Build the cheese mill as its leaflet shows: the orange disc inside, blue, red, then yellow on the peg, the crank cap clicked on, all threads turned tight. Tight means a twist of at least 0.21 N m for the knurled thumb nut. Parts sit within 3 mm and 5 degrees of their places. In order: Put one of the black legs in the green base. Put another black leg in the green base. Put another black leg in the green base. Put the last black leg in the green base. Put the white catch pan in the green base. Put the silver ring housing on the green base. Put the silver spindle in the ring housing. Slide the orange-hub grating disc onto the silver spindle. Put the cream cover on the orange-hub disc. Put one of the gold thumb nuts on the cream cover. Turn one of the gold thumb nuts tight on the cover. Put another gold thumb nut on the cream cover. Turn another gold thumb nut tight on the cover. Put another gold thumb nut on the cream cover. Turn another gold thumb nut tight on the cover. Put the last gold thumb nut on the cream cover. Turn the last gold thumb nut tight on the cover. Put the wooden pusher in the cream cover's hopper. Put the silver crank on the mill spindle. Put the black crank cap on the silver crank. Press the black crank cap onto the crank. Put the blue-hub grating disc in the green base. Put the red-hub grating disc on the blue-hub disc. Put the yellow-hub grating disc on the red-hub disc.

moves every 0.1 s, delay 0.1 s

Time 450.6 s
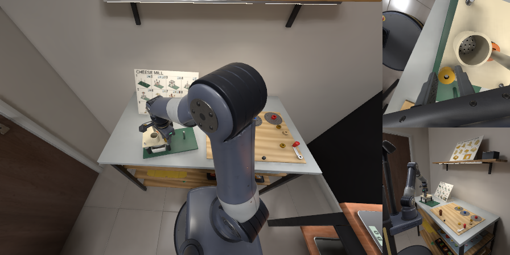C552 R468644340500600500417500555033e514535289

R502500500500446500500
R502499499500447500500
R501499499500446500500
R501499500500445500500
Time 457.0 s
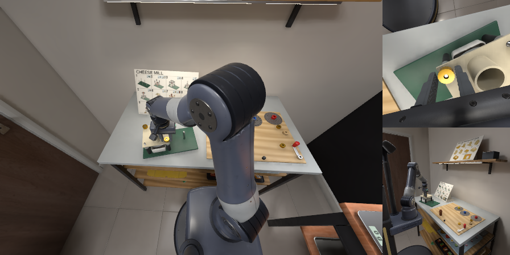C552 R468644340500600500401500486033e514535289

R501499500500446500500
R501499500500445500500
R501500499500446500500
R502500499500445500500
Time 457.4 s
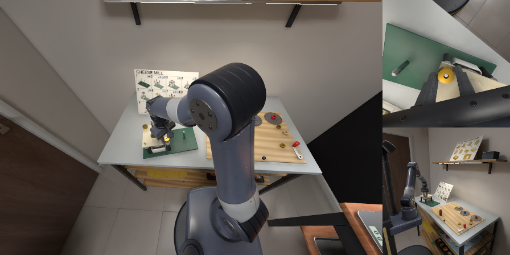C552 R468644340500600500443500418033e514535289

R501499500500445500500
R501499500500446500500
R501500499500446500500
R501500499500445500500
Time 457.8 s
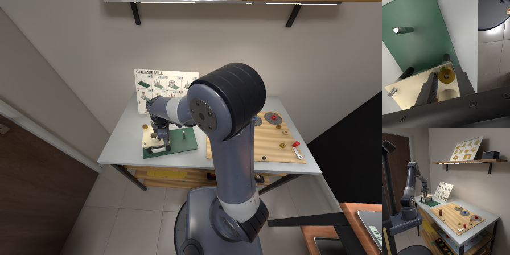C552 R468644340500600500523500403033e514535289

R501499500500446500500
R501499500500446501500
R501499499500445501500
R501499499501445500500
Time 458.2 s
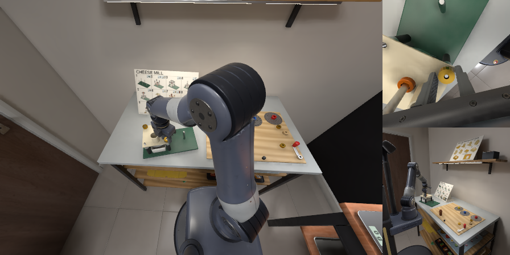C552 R468644340500600499588500452033e514535289

R501499500501446500500
R501499500500446500500
R501500500500454500487
R501500499500492500500
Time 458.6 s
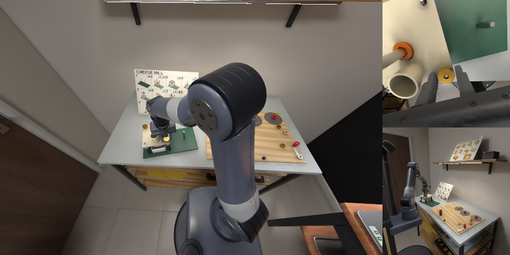C552 R468644340500600500593500537028e514535289

R501499499500532500500
R501499499500551500500
R501499499500556500500
R501499499500554500500
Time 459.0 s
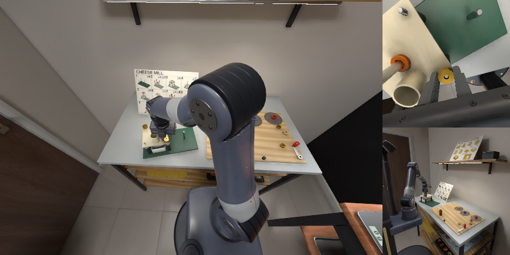C552 R468644340500600500599500485027e514535289

R501499499500555501490
R501499499500554501500
R501499499500555500500
R501499499500556500500
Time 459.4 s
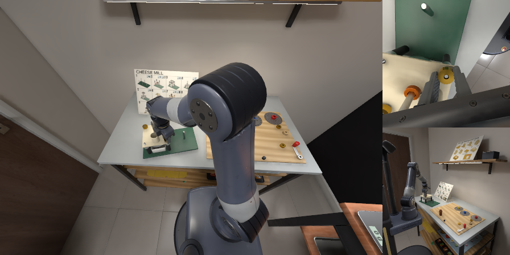C552 R468644340500600500556500417027e514535289

R501499499500555500500
R501499500500554501500
R501499500500553501500
R501499500500556500500
